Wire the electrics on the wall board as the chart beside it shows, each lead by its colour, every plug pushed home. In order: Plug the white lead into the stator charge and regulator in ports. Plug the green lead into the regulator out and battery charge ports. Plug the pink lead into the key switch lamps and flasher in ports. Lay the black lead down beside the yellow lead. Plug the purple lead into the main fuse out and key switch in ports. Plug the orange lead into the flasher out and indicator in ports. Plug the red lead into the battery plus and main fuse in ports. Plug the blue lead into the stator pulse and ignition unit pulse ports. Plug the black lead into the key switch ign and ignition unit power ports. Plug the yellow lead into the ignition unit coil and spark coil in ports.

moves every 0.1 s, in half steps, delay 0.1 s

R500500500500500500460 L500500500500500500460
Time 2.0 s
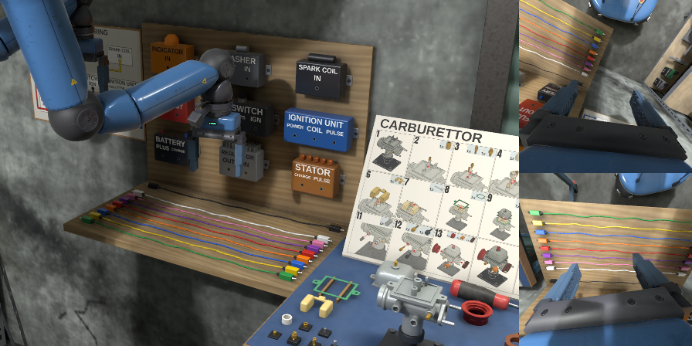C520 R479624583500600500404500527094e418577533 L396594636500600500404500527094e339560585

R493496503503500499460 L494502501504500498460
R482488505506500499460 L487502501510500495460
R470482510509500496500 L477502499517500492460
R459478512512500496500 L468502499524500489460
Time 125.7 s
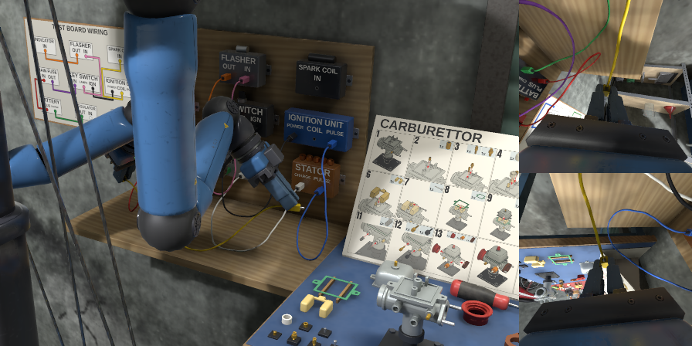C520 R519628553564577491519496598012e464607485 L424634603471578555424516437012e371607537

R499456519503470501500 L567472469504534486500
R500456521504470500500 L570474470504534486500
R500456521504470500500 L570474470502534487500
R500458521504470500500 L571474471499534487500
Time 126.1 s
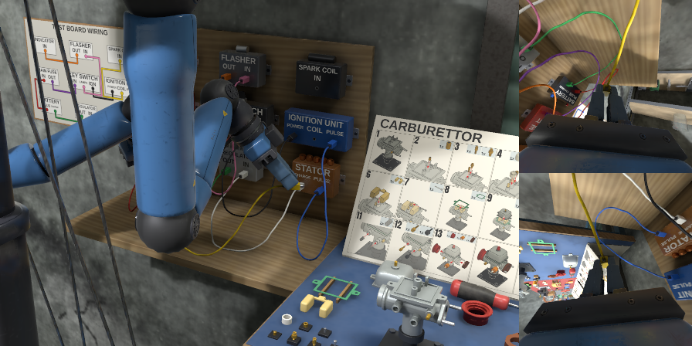C520 R519618557564577508496493600012e464607483 L439628596493578562412525459012e370607537

R500458521503468501500 L574474472499534487500
R501458522503468501500 L577474470499536487500
R502456524504468500500 L582474470499536487500
R500454525504466500500 L587472472499534487500
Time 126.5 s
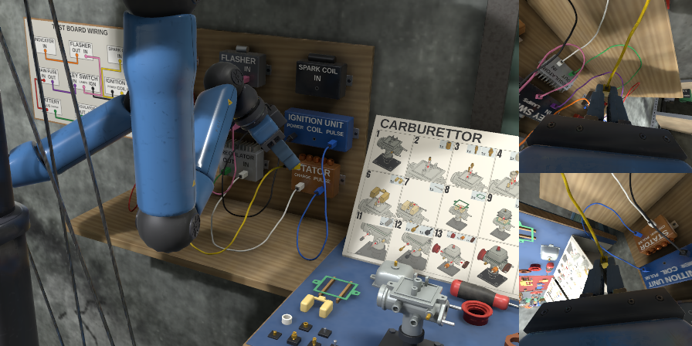C520 R519609562559577524472491596012e464607483 L456622589517578560407534483012e373607537

R501454527504464503500 L594472472499534489500
R502454529504464503500 L600472474500532491500
R505452529504464503500 L605474478500530491500
R505452529504464503500 L609476482501530490500
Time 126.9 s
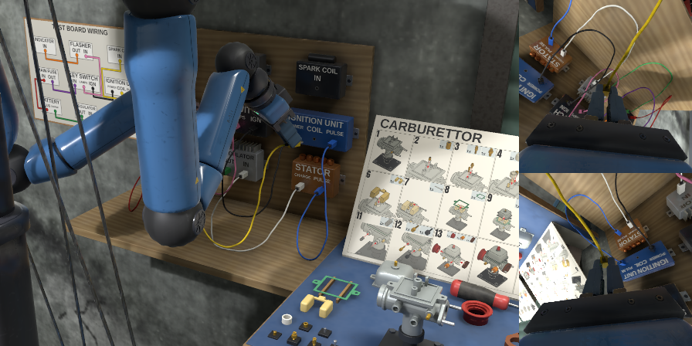C520 R519599568549576542448488584012e466607488 L477616583537576553409541506012e382606539

R505452534504464503500 L610480488502530487500
R504454536504464503500 L610484496503528485500
R507454542504466503500 L610486507503528485500
R512456546501468502500 L607488518503526485500
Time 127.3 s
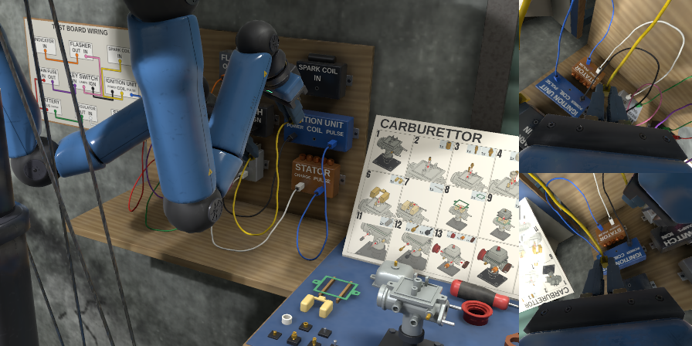C520 R521588576534576556427484566012e473606498 L501612581555571545416549526012e396603541

R518462552501470502500 L599492529501522486500
R522468556502476503500 L589494540499518487500
R525478557501484502500 L569496546500512491500
R526486554500492500500 L551498549500506496500
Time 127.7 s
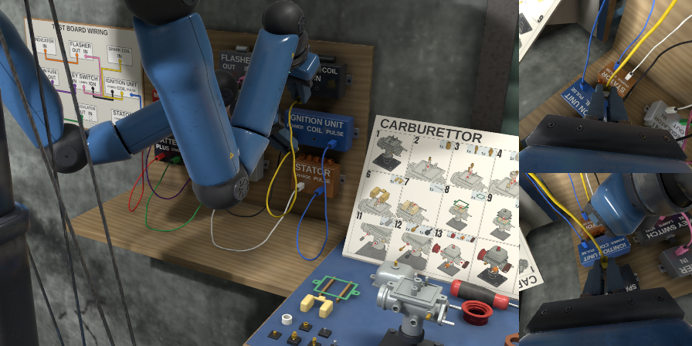C520 R525580587521576562415482550012e484601511 L523610588568564536427556538012e408598546

R525492548 L534498548
R519496538502498499500 L521498541
R510498522 L509500525
L502500508
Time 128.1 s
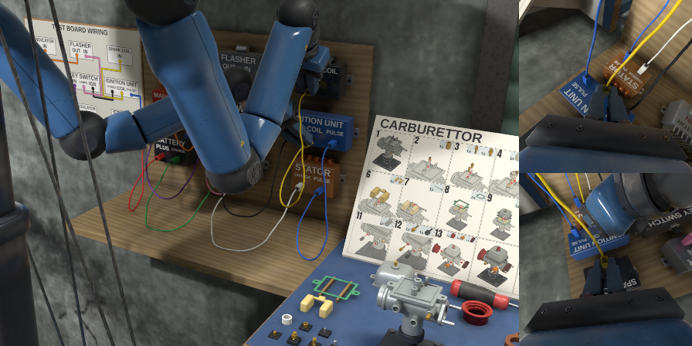C520 R530579597519576562414483548012e489596519 L530610597569564534428557540012e416593552

hold
hold
hold
R500500500
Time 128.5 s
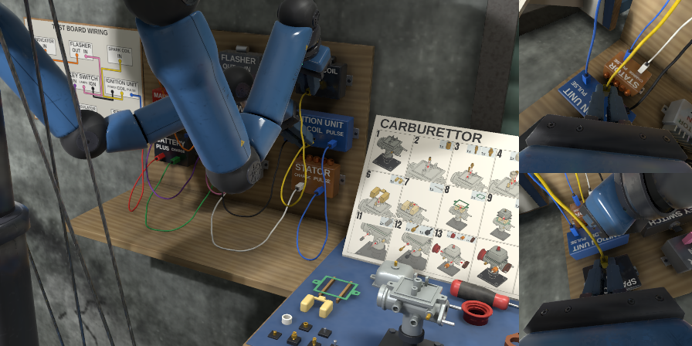C520 R530579597519576563414483548012e489596519 L530610598569564535428557540012e416593552

hold
hold
hold
hold
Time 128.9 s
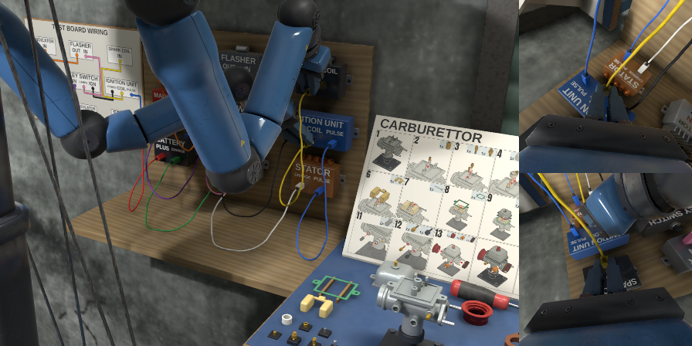C520 R530579597519576563414483548012e489596519 L530610598569564535428557540012e416593552

hold
hold
R504500507 L504500507501502497500
R510502513500502500500 L506500515
R510500517 L508500518
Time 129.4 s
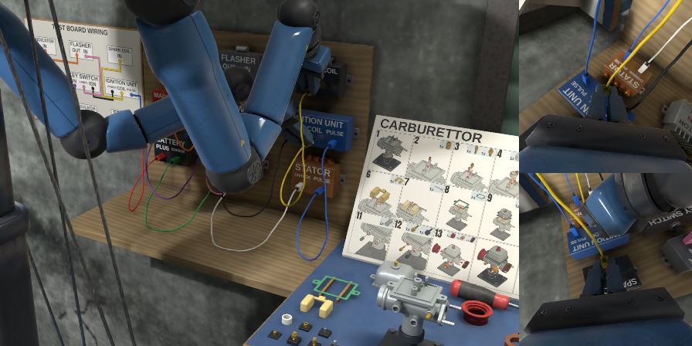C520 R530579598519576563414483548012e489596519 L530610598570563534428557540012e416593553

R511500519 L510500517
R511502519 L511502519
R513504523 L514504522
R515506526 L516506525
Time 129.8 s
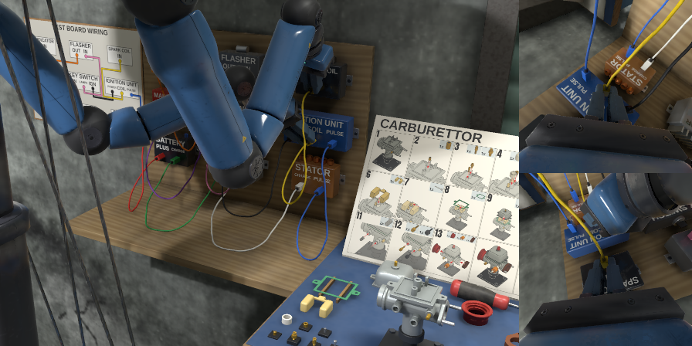C520 R532579601519576562414483548012e490595521 L531610601570563534429557541012e418591554

R516508528 L520508528
R515510526 L519508526
hold
hold
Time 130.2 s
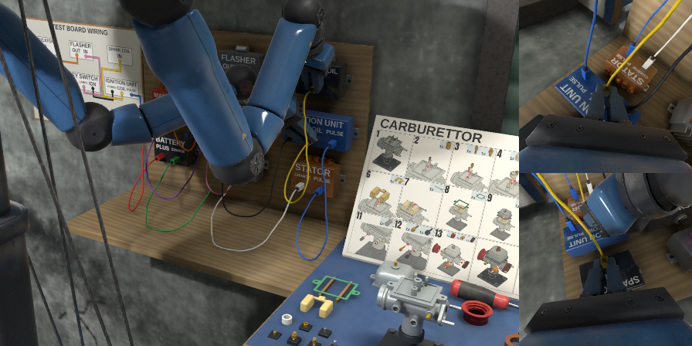C520 R533579602520576562414483548012e491594523 L532610602570563533429557540012e419590556

hold
R505504509 L508504509501498497500
R500502500 L500502500
R499500498 L499500498
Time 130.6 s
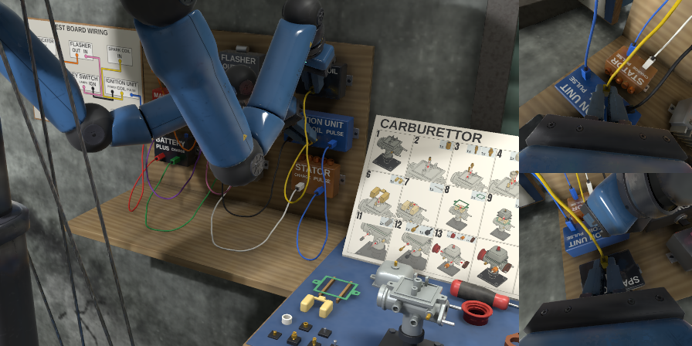C520 R533579602520576562414483548012e491594522 L532610602570563534429558540012e419590555

R499500498 L497500499
hold
hold
hold
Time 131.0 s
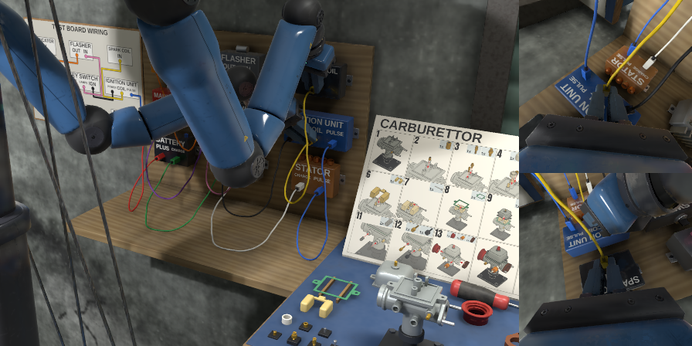C520 R533579602520576563414483548012e491595522 L532610602570562534429558540012e418591555

hold
R498500497
R497500495
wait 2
R497500495498500501510 L499500498501500502510
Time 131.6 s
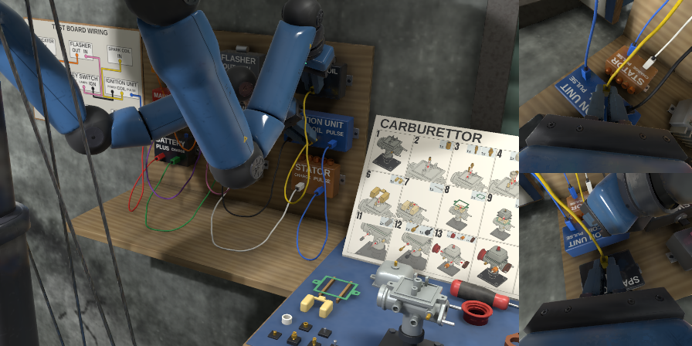C520 R533579602520575563414482548012e490595521 L532610602570562534429558540012e418591554

R497500495498500501509 L499500498501500502509
hold
hold
L499498498
hold
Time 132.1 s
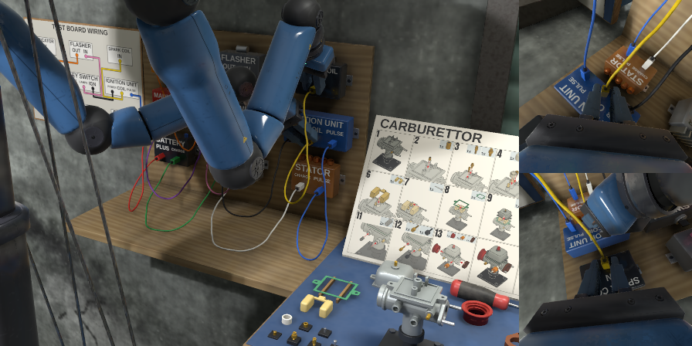C520 R532580601520575563414482548021e490595521 L532610602570563534429557541021e418591554

R495496491 L493494492
R490490478 L483490482
R484484463500500500509 L469486469500500500509
R479480450 L459482459
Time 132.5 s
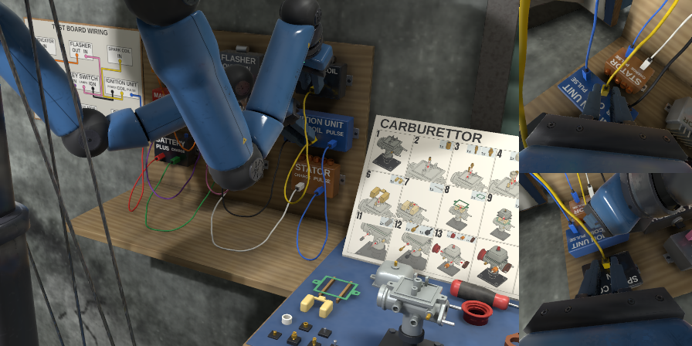C520 R531578598520575563414482548021e490595520 L529609599570563534429557540021e416593553

R482484439503496496500 L449476455502502503500
R489494431507492492500 L437472453504506507500
R496506424508490489500 L425470453506510510500
R504512417507486487500 L415468456508512514500
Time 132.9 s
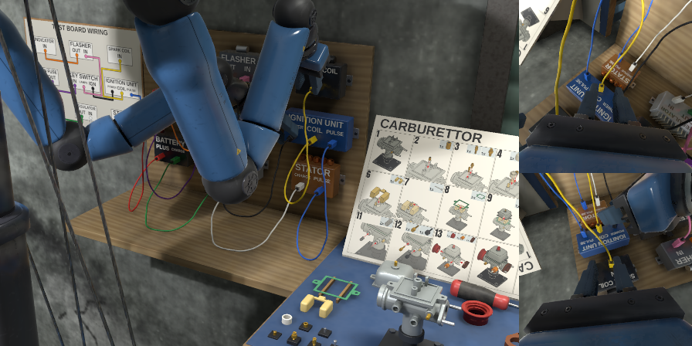C520 R528576584521572566412485544030e488599513 L517604589569564533428554544030e408598549

R507514418505482488500 L413468459511514515500
R509516422503482489500 L416470460511514515500
R508514429500484488500 L425472464510512513500
R507512439500484491500 L433476471509512511500
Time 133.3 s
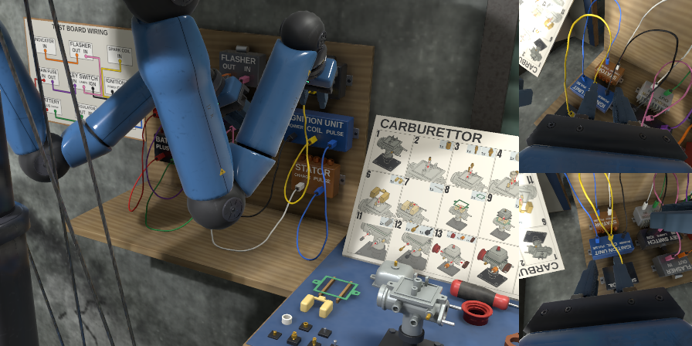C520 R529579566518568571406492532030e483604499 L498597580565569532428543554030e398602545

R508512449501486493500 L444482479508510509500
R507510459501490493500 L455486482506508510500
R505506472500494496500 L470490487504506507500
hold
